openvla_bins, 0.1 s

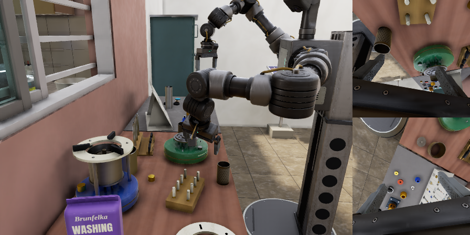R 163 -256 1378, 0 95 32, -80 19 -57, 110. L 92 98 918, 12 64 76, -84 -35 42, 110. Base. Camera 542, 0 -95 -31

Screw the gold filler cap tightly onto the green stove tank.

128 128 128 128 128 128 255 124 127 136 125 146 143 255 128 128 128
